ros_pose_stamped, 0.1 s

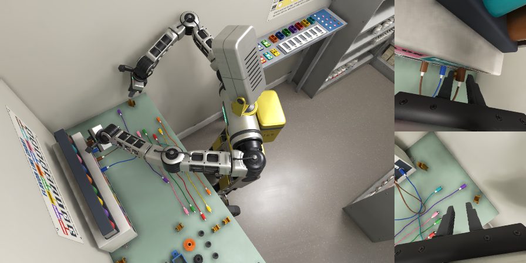R 515 -280 197, 45 0 -89, 2 -100 1, 25. L 706 -47 148, 60 -25 -76, 37 -75 54, 26. Base. Camera 349 559 1277, -11 -47 -88, -99 14 5
right_pose: {position: {x: 0.5153, y: -0.2802, z: 0.1972}, orientation: {x: 0.973, y: 0.010, z: 0.231, w: 0.001}}
right_gripper: {position: 0.0248}
left_pose: {position: {x: 0.7062, y: -0.0469, z: 0.1478}, orientation: {x: 0.897, y: 0.271, z: 0.267, w: 0.223}}
left_gripper: {position: 0.0262}
base: {forward: 0.0000, left: 0.0000, turn_left: 0.000}

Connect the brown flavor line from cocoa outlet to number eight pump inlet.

left_pose: {position: {x: 0.7062, y: -0.0474, z: 0.1488}, orientation: {x: 0.897, y: 0.272, z: 0.268, w: 0.223}}
left_gripper: {position: 0.0312}
